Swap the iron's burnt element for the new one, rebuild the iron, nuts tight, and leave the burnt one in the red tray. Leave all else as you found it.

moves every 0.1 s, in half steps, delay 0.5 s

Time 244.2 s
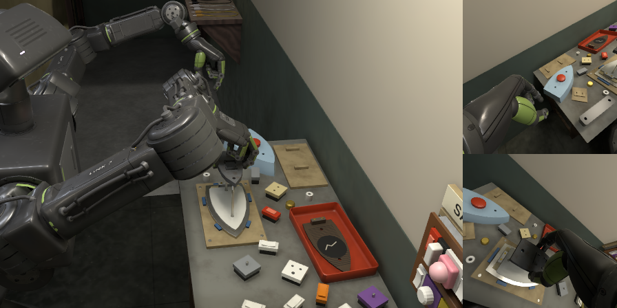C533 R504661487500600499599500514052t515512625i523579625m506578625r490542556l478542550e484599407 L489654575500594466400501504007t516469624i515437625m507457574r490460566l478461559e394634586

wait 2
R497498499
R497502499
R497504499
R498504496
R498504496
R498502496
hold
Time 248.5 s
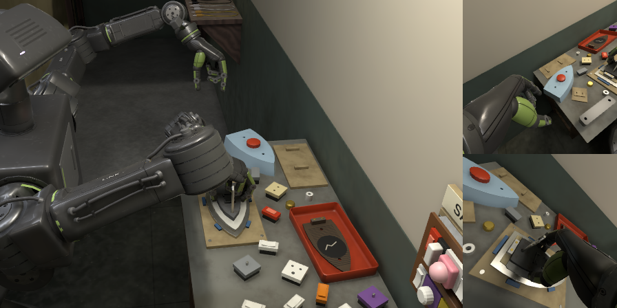C533 R503685487501600499599499514052t515512625i524579625m506578625r490543556l478542550e489610412 L489654575500594466400501504063t514499626i518406627m504435618r490460566l478461559e394634586

hold
hold
hold
hold
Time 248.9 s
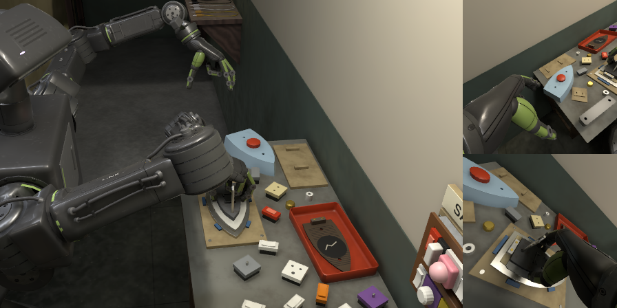C533 R503685487501600499599499514052t515512625i524579625m506578625r490543556l478542550e489610412 L489654575500594466400501504096t515512623i523395624m506395625r490460566l478461559e394634586

R499494498t503531493i498484497m499484496 Lt500492501i500506501m500505500
R499496498t501512499i499494500m500494499 Lt500484501i500516501m500512500
R499494498t500499500i500501500m500501500 Lt500485501m500512500
R498492496t500497500i501503500m500503500 Lt500487500i500512500m500512500
R498482496t500496500i500505500m500505500 Lt500487500i500512500m500512500
R497470499t500491500i500510500m500510500r500499504l500499501 Lt500486500i500513500m500512500
R499450498t500494500i500506500m500507500l501498505 Lt500487500i500512500m500512500
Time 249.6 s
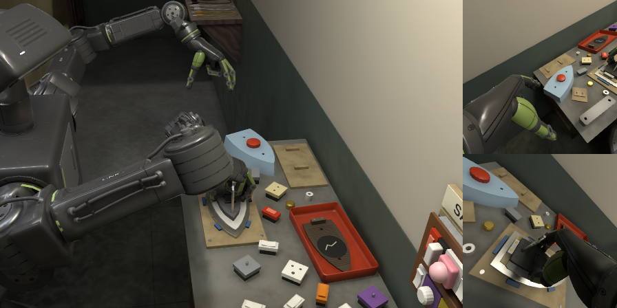C533 R503685487501600499599500514052t515512625i524580625m506578625r490543556l478542550e489610412 L489654575500594466400501504095t515507624i523399625m506396625r490460566l478461559e394634586

R498432496t500498500i500502500r500497504l500498504e486464489 Lt500490500i500511500m500512500
R499416494t500502500r500499505l501499506e482456484 Lt500498500i500505500m500512500
R499410487500498500500r500499505e481460478 L498498496t500498500i500504500m500505500
R501428467500496500500r500500504l501500504e488470457 L498498486502498499500t500501500i500501500
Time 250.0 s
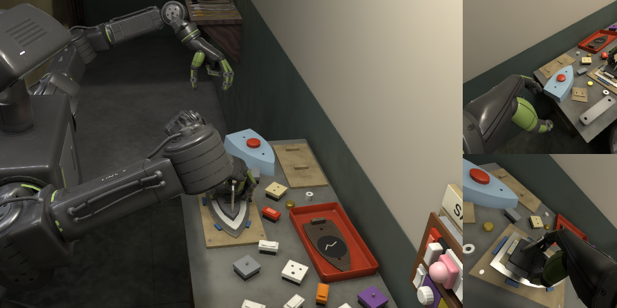C533 R503683487501600500599499514061t515508625i524584626m506583626r490543556l478542550e489609411 L489654575500594466400501504059t515489624i523417625m506413625r490460566l478461559e394634586

R503452446500492500500t500501500l500500502e492480438 L498498470504496500500t500494499i500504499m500501499r500500499
R507474422500490500500r500500501e495492415 L500498450509494500500t500497500i501500500m500502500r499500500
R508488405500488500500e494506398 L499500428513492499500t500494499i500503500m500504499
R508496398501486502500e490514387 L499500409515488500500t500501500i500499500m501500500r500500501
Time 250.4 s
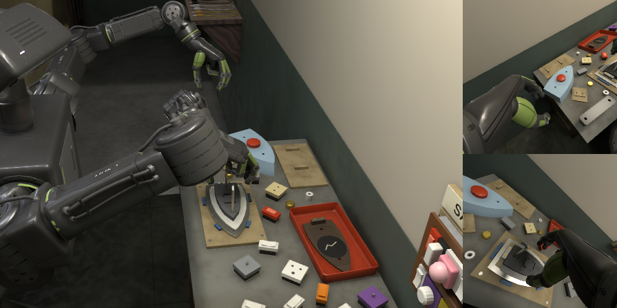C533 R504670487501600500599499514070t515504625i524588626m506588626r490540561l478540555e486602408 L489653575500594466400501504036t515479624i523429625m506426626r490460566l478461559e394634586

R507498396501486502500e482520385 L498502396518486501500i500499500m501500500
R508498398500486500500e472524388 L498504392518486501500
R510498397500484500500e464532387 L500506391518486501500
R510498397500484500500e456538390 L499504389517484504500e561424484
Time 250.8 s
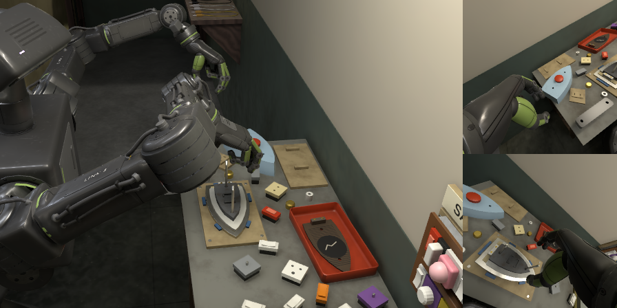C533 R505658474501600500598499521068t515505625i524588626m506588626r490540566l479539559e484598388 L489654567501596470400501500030t515475624i524431625m506429625r490460565l478461559e393635586

R507498396500486500500e449542398 L498506392517484504500e574410474
R507498396498486501500e441544406 L499520404516486502500e579418465
R509498400498486501500e436546414 L499538418512488503500
R507498412500488500500 L499562444508492503500
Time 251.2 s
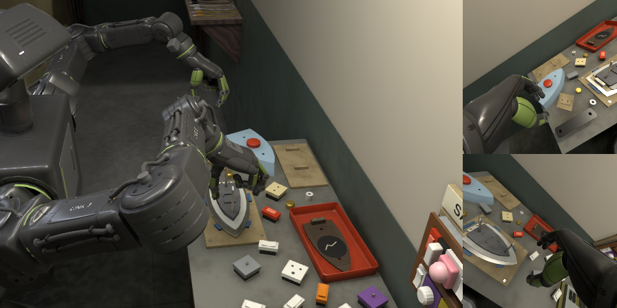C533 R507658454500600500595499530068t515505625i524588626m506588626r490540566l479539559e480602369 L489655548503598482400501492031t515476624i524431625m507430625r490460566l478461559e397630586

R506498425500490500500 L499580468503496501500
R505498446498492501500 L499586487500498500500
R503498466498494501500 L499580498
R501498487 L499558503e521536504
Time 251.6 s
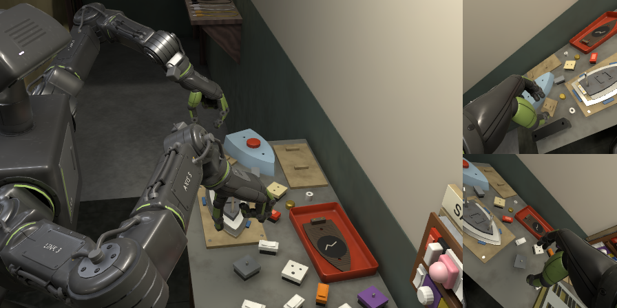C533 R509658428500600500591500542068t515505625i524588626m506588626r490540566l479539559e465614341 L490659523502600497402501480031t515476624i524430625m507430625r490460566l478461559e417609578

L498536501e513530505
L498516501
hold
hold
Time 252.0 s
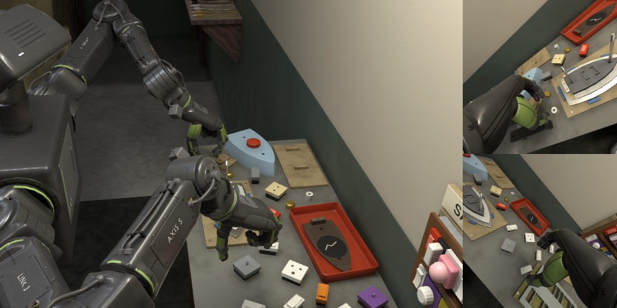C533 R510658413500600500588500548068t515505625i524588626m506588626r490540566l479539559e456621332 L490677516501600501403501477031t515476624i524430625m507430625r490460566l478461559e427612576

hold
hold
L501498502
R499498503 L502498504
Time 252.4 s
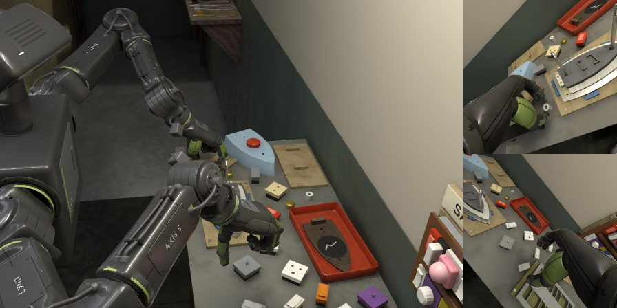C533 R511658412500600500587500549068t515505625i524588626m506588626r490540566l479539559e456622332 L490684516501600500403501477031t515476624i524430625m507430625r490460566l478461559e429616576

hold
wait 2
L497512499
L496524500
L496528500
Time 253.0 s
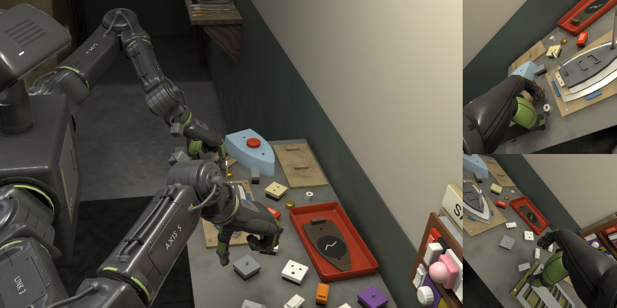C533 R511658412500600500587500549068t515505625i524588626m506588626r490540566l479539559e456621332 L490684517501600500403501477031t515476624i524430625m507430625r490460566l478461559e429616577

L497526499
L497516499
hold
hold
hold
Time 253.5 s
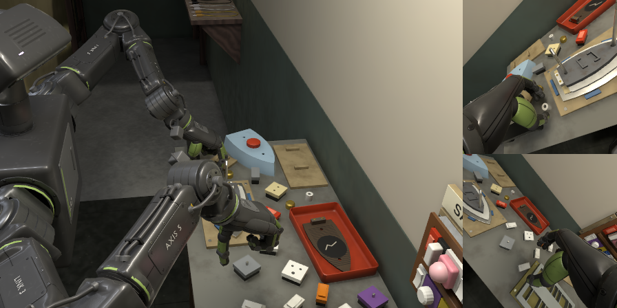C533 R511658412500600500587500549068t515505625i524588626m506588626r490540566l479539559e456621332 L490687517501600500403501477031t515476624i524430625m507430625r490460566l478461559e430618577

Lt500496500i500504500m500505500
hold
Li500504500m500505500
Lt500497500i500504500m500505500e499508503
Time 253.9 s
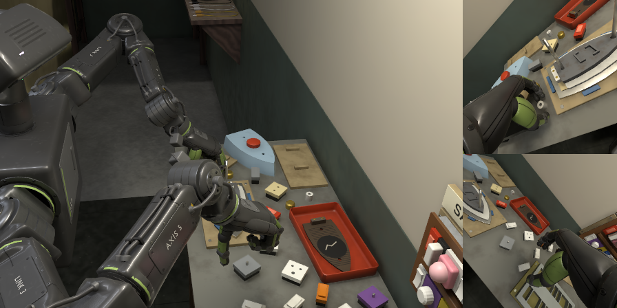C533 R511658412500600500587500549068t515505625i524588626m506588626r490540566l479539559e456621332 L490691517501600500403501477031t515476624i524430625m507430625r490460566l478461559e431620577

Lt499497500i500504500m500505500
Li500504500m500505500
Lt500497500i500505500m500505500
Lt500497500i500505500m500505500
Lt500496500i500505500m500505500
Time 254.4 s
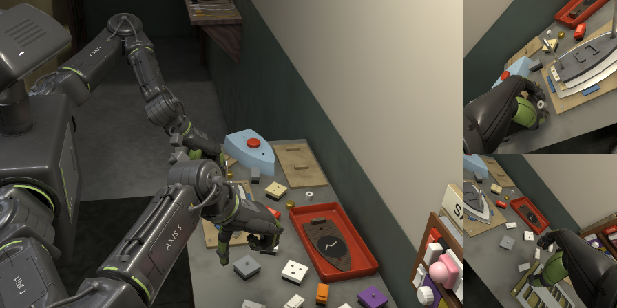C533 R511658412500600500587500549068t515505625i524588626m506588626r490540566l479539559e456621332 L490691517501600500403501477023t516473624i524435625m507435625r490460566l478461559e431620577

Lt500501500i500505500m500503500
Lt500498499i500501499m499501499
Lt501492498i499502499m499503498r500500498l501500499
Lt501487497i499502499m499504498r500500497l501500497
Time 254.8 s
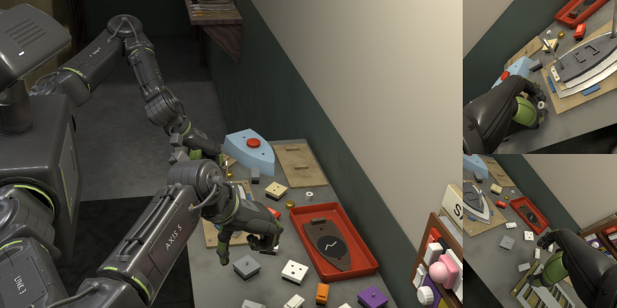C533 R511658412500600500587500549068t515505625i524588626m506588626r490540566l479539559e456621332 L490691517501600500403501477013t515469624i524440625m507442625r490460566l478461559e431621577

Lt501488497i499504499
Li499506498m500506498r500500497l501500497
Li499507497r500500497
Lr500500497l500500498
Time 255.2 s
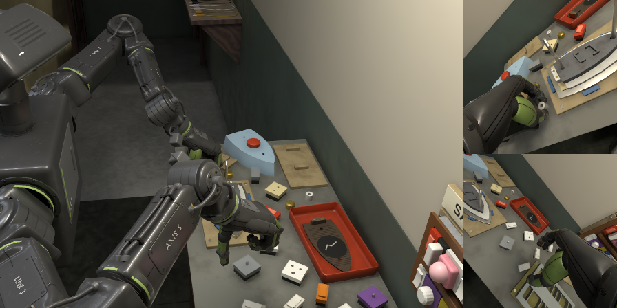C533 R511658412500600500587500549068t515505625i524588626m506588626r490540566l479539559e456621332 L490691517501600500403501477012t515470624i524443626m507444626r490460566l478461559e431621577

Li498506498r500500497l500500498
hold
Lr500499497l500499498
hold
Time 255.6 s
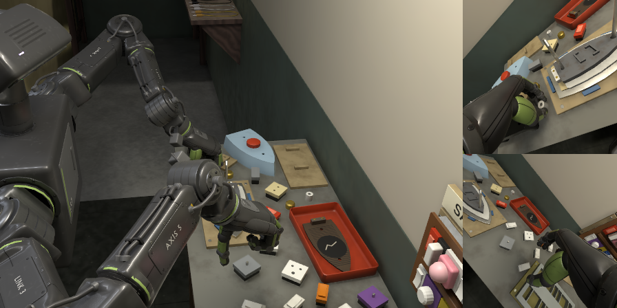C533 R511658412500600500587500549068t515505625i524588626m506588626r490540566l479539559e456621332 L490691517501600500403501477008t515467624i524442625m506444625r490460562l479461556e431621577

hold
L498486501i499506498r499499499l500499499
L498470501
L500446500
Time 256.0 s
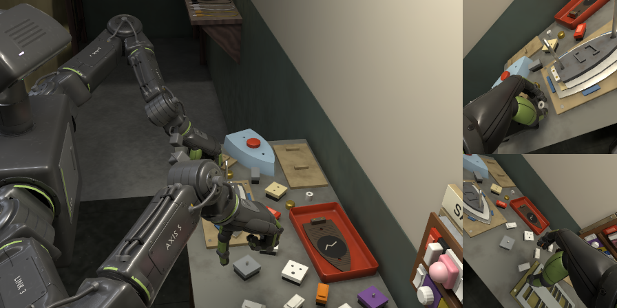C533 R511658412500600500587500549068t515505625i524588626m506588626r490540566l479539559e456621332 L490691517501600500403501477009t515467624i523443625m506445626r491460559l479460554e431621577

L500424500t500489497r500499499l500499499
L500406500e474460496
L500398496e479454492
L505408482e496454482
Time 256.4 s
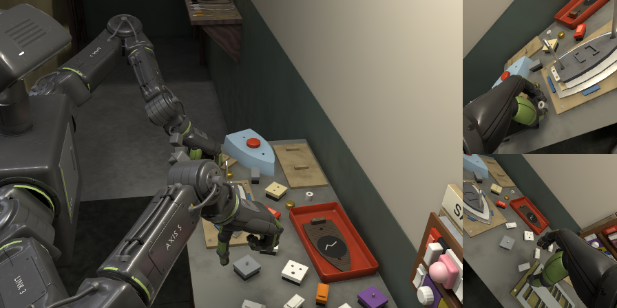C533 R511658412500600500587500549068t515505625i524588626m506588626r490540566l479539559e456621332 L490689517501600500403501477009t515467624i524443625m506445626r490459557l478459552e430619577

L513424464500502500500
L522450440
L530472419500504500500
L535490406500504500500e577456427
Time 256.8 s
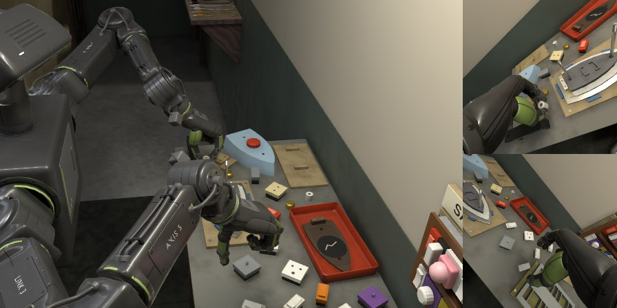C533 R511658412500600500587500549068t515505625i524588626m506588626r490540566l479539559e456621332 L490671517501600500403501476009t515467624i524443625m506444626r490458556l478458551e425612577

L538498402500504500500e578462418
L536500403500504500500e572472416
L533500407499506498500e562482418
L528500420
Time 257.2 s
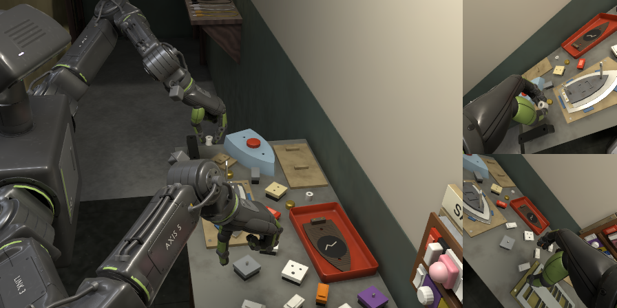C533 R510658412500600500587500549068t515505625i524588626m506588626r490540566l479539559e456621332 L493657506501600500402501478009t515467624i524443625m506444626r490458556l478458551e434602567

L521500438
L513506464498502501500
L504514485
L501510497
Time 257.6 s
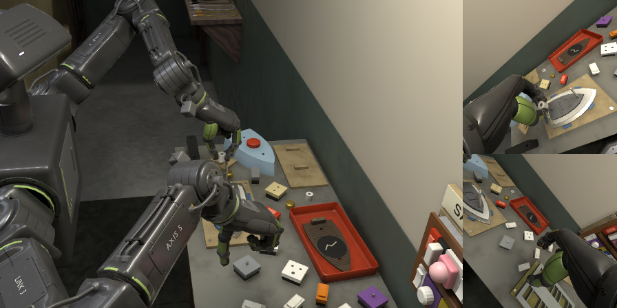C533 R511658412500600500587500549068t515505625i524588626m506588626r490540566l479539559e456621332 L501657484500600500402500481009t515467624i524443625m506444626r490458556l478458551e450595549

L498502501499500498500
hold
hold
L500504504
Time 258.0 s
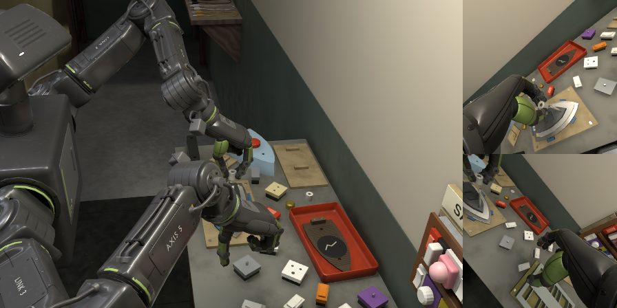C533 R511658412500600500587500549068t515505625i524588626m506588626r490540566l479539559e456621332 L505658472500600500401500483009t515467624i524443625m506444626r490458556l478458551e456595540

L501508506t499490497m500506497r500499499
L500508504
L499506503
L496506502
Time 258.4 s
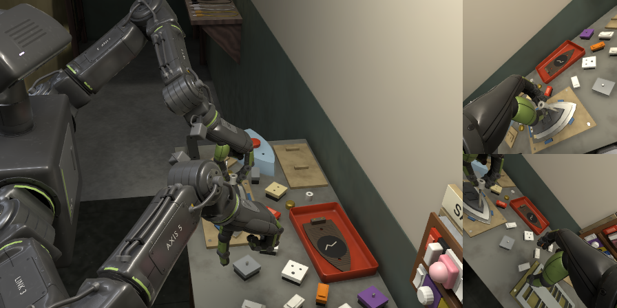C533 R511658412500600500587500549068t515505625i524588626m506588626r490540566l479539559e456621332 L506659471501600500401500484009t515467624i524443625m506444626r490458556l478458551e456595540

L496506502
hold
hold
hold
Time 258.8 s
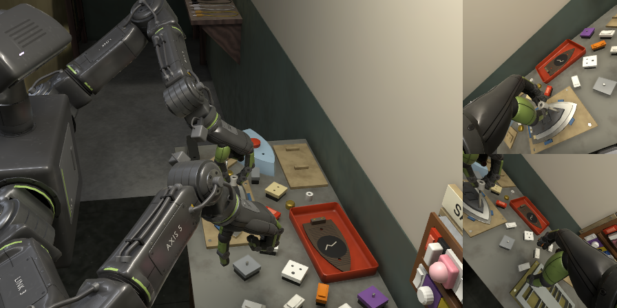C533 R511658412500600500587500549068t515505625i524588626m506588626r490540566l479539559e456621332 L506661472501600500401500483009t514467624i524443625m507444626r490457556l478458551e456596541

hold
hold
hold
hold
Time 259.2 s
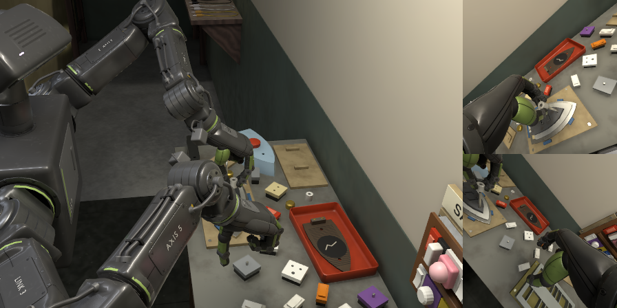C533 R511658412500600500587500549068t515505625i524588626m506588626r490540566l479539559e456621332 L506662472501600500401501483009t514467624i524443625m507444626r490457555l478458551e457597541

L497504503
L497510503
L499514503
L499514503
hold
L497500503
Le496492495
hold
Lt501489497
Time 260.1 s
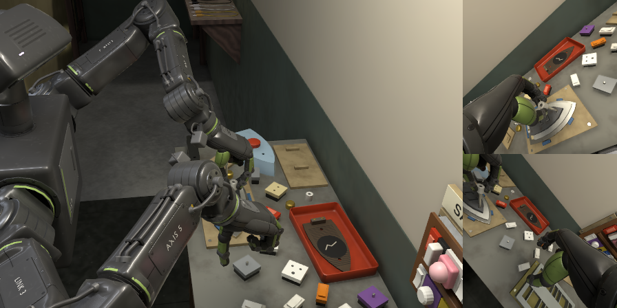C533 R511658412500600500587500549068t515505625i524588626m506588626r490540566l479539559e456621332 L506665472501600500401500484009t514468624i524443625m507445625r490457555l478458551e458598541

L499500503
L499510503
L497522503
L497536503
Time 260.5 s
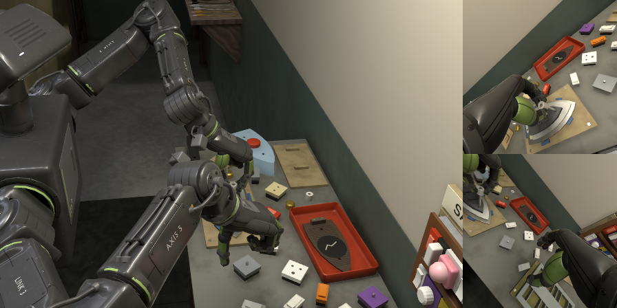C533 R511658412500600500587500549068t515505625i524588626m506588626r490540566l479539559e456621332 L506666472501600500401501483009t514468624i524443625m507445625r490457555l478458551e457598540

L497546503
L496548502
L496542502
L496532502
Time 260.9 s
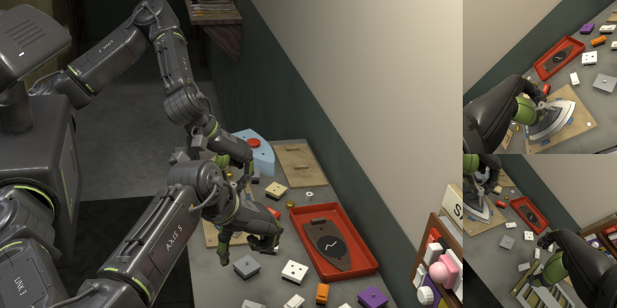C533 R511658412500600500587500549068t515505625i524588626m506588626r490540566l479539559e456621332 L506667472501600500401501483009t515468624i524443625m507445625r490457555l478458551e458598540

L499520503
L499510503
hold
hold
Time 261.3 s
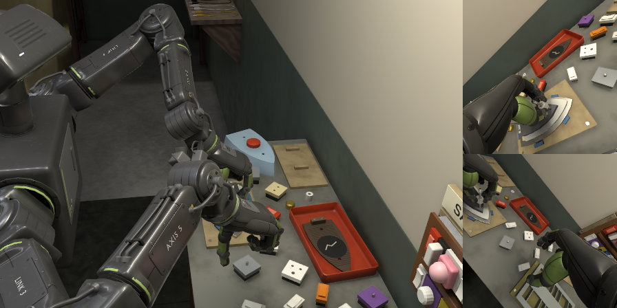C533 R511658412500600500587500549068t515505625i524588626m506588626r490540566l479539559e456621332 L506677473501600500401501483009t515468624i524443625m507445625r490457555l478458551e462604540

Lt500494499i500503500m500503499
L496496502t500501500i500501500m500501500
Lt500502500i500498500m500498500
L499494503t500504500i499496500m500496500e498490495
